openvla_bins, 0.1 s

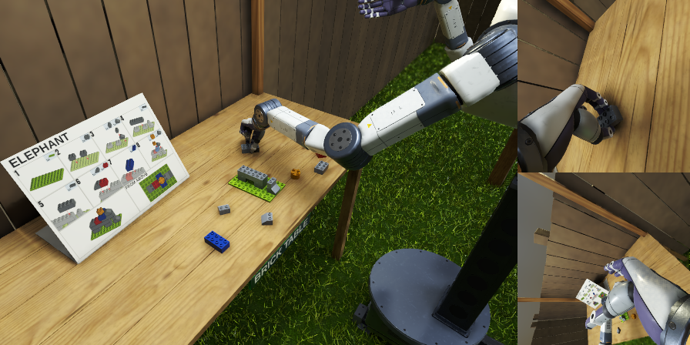R 373 -551 1107, -79 32 -52, -58 -11 81, 96, tips 15 -12 123, 21 106 124, 4 106 125, -13 107 122, -28 104 102. L -28 -98 1281, -29 78 56, 16 62 -77, 29, tips 15 -21 125, 24 -66 126, 6 -65 126, -10 -40 66, -21 -39 59. Base. Camera 735, 0 -79 -62

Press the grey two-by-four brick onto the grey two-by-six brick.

128 128 128 128 128 128 255 128 128 128 128 128 128 128 128 128 128 128 128 128 128 128 128 123 122 128 130 130 30 129 118 124 128 133 127 128 132 126 128 128 127 128 128 127 128 128 128
